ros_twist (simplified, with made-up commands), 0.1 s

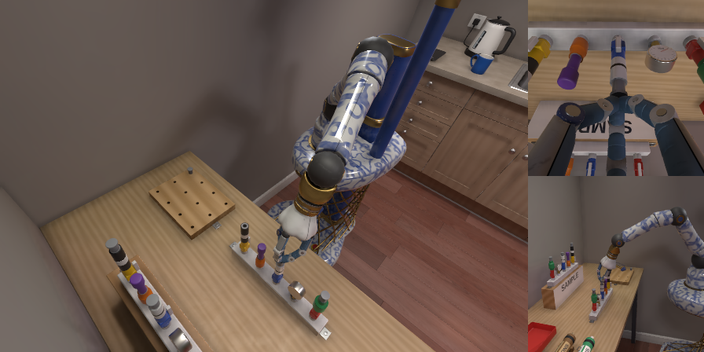R 564 313 970, 38 6 -92, 30 94 19, 0, tips 0 -3 145, 4 6 146, -6 5 148. Base. Camera 833 536 1587, -45 -54 -71, -81 59 7

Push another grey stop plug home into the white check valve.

twist: {linear: {x: 0.003, y: 0.003, z: 0.072}, angular: {x: 0.00, y: 0.00, z: 0.00}}
gripper: {position: 0.015}
thumb: {thumb_x: 0.000, thumb_y: -0.098, thumb_z: 0.058}
index: {index_x: 0.094, index_y: 0.051, index_z: 0.075}
middle: {middle_x: -0.101, middle_y: 0.064, middle_z: 0.093}
cmd_vel: {linear: {x: 0.000, y: 0.000}, angular: {z: 0.00}}
